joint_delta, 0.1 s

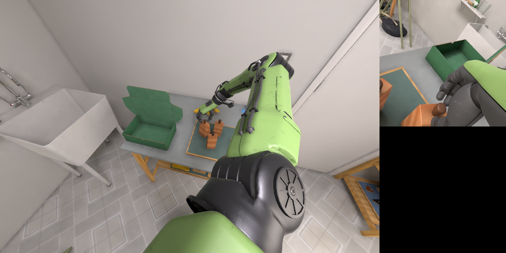R joints -56 106 68 51 64, 390 -533 158, 0 0 -100, 63 77 0, 27, tips 15 26 124, 23 69 125, 6 68 125, -10 40 66. Torso joints 770. Base. Head -49 49. Camera 101 -59 723, 44 -50 -75, -75 -66 0

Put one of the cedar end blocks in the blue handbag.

R499500500501500493t500502500i500496500m500495500r500500500 B500500500
